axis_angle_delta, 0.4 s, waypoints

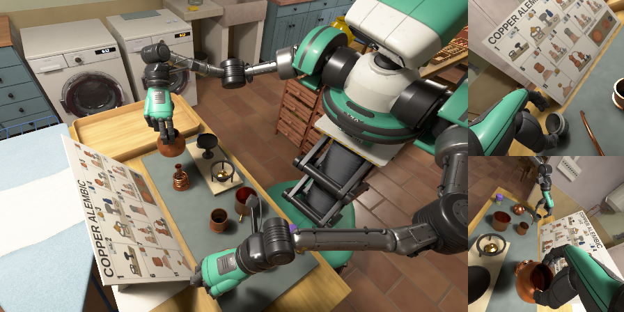R 583 -343 198, 0 -1 -100, 55 84 -1, 52, tips 15 12 125, 24 79 126, 6 79 126, -10 41 57, -21 40 52. L 705 43 87, 0 -1 -100, -87 50 0, 54, tips 15 -12 125, 24 -81 125, 6 -81 125, -10 -40 66, -21 -39 59. Camera 818 180 694, -48 -49 -73, -75 66 5

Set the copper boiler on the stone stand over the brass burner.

right position: -6.0 7.6 0.3; rotation: 0.03 0.03 1.00 14.0; gripper: 3.6; thumb: 0.1 1.6 -0.2; index: -0.1 -0.9 -0.1; middle: 0.0 -0.7 -0.2; ring: -0.1 0.2 -0.1; little: 0.0 0.1 -0.1
left position: 0.0 0.0 0.0; gripper: 5.4; thumb: 0.0 0.0 0.0; index: 0.0 0.0 0.0; middle: 0.0 -0.1 0.0; ring: 0.0 0.0 0.1; little: 0.0 0.0 0.0
